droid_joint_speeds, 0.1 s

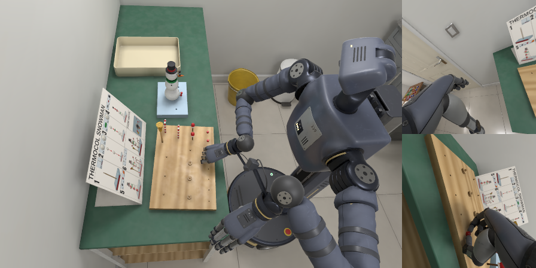R joints 30 24 -70 119 -13 -95 38, 449 -73 19, 26 -41 -87, 92 38 10, 1, tips 17 34 106, 19 56 108, 7 43 69, -10 40 61, -21 40 55. L joints 96 69 -65 124 72 -105 70, 462 316 350, 0 0 -100, -92 -38 0, 96, tips 15 12 123, 21 -106 124, 4 -106 125, -13 -107 122, -28 -104 102. Torso joints 691. Base. Camera 619 469 1090, -12 -53 -84, -99 11 7

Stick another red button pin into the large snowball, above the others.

[0.04, -0.02, 0.05, 0.12, 0.05, -0.13, -0.08, 1.00, 0.000, 0.000, 0.000, 0.000, 0.000, 0.000, 0.000, 0.000, 0.000, 0.000, 0.010, 0.002, -0.005, -0.002, -0.016, 0.01, 0.01, 0.01, 0.02, 0.01, -0.01, 0.01, 0.00, 0.000, 0.000, 0.000, 0.000, 0.000, 0.000, 0.000, 0.000, 0.000, 0.000, 0.000, 0.000, 0.000, 0.000, 0.000, 0.000, 0.000, 0.000, 0.00]
